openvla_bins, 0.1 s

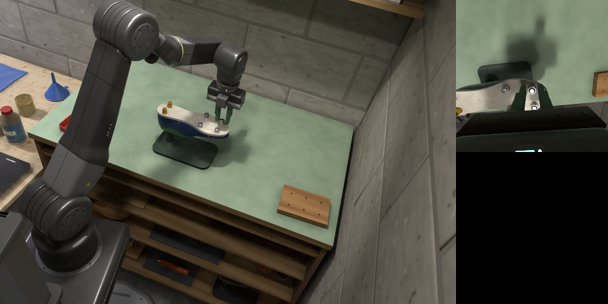R -18 -109 1217, -13 70 71, 92 34 -17, 24. Base. Camera 962, 13 -70 -71

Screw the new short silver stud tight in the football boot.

128 128 128 129 121 122 69 128 128 128
